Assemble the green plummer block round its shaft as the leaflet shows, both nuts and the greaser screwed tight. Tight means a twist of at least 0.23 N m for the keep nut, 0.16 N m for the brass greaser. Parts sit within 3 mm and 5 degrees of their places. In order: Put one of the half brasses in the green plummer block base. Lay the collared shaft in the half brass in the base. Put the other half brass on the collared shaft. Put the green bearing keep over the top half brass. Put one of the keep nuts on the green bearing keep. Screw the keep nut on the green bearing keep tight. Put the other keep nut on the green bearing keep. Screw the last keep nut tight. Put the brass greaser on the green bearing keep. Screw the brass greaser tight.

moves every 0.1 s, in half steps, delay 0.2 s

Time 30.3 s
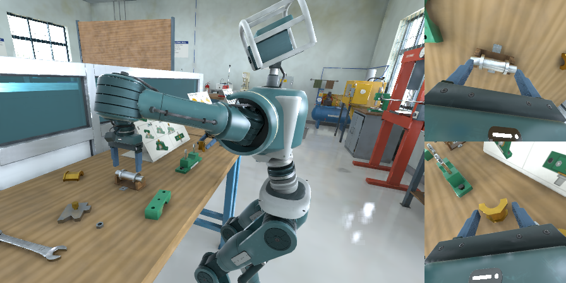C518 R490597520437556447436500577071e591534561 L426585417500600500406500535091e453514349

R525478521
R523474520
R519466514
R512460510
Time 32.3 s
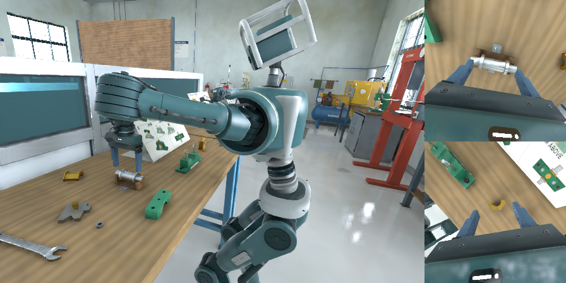C518 R492573522474594477436501577074e580522563 L426585417500600500406500535091e453514349

R487502488549500440500
R488498486549500440500
R486494485549498440503e356462404
R486498485547498444500e369456383
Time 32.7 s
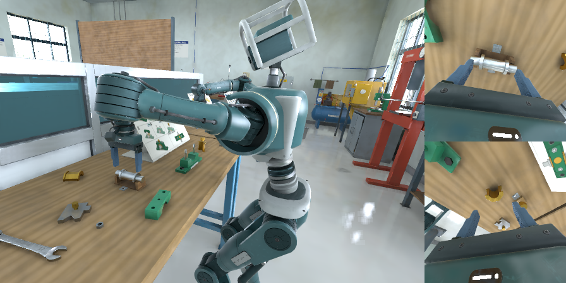C518 R489573520518597515436500577074e544509555 L426585417500600500406500535091e453514349

R487528488539498456500e395482393
R490564491526498471500e422528427
R495580496513500485500
R500576500504500495500
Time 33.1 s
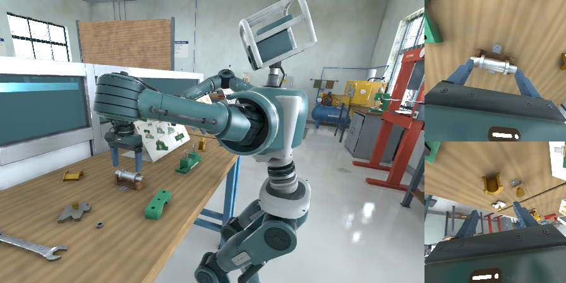C518 R486574517549577541436500577077e517503533 L426585417500600500406500535091e453514349

R500554500
R500532500
R500516500
R500508500
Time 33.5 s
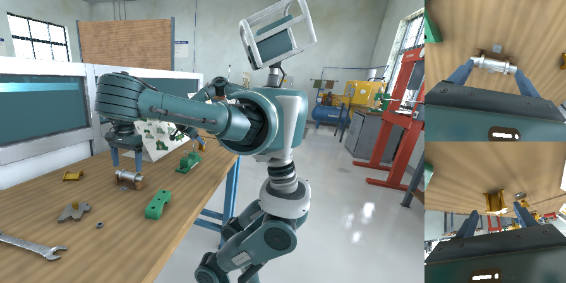C518 R486590517555570546436500577077e509513528 L426585417500600500406500535091e453514349

hold
hold
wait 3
R508510509
R518522516
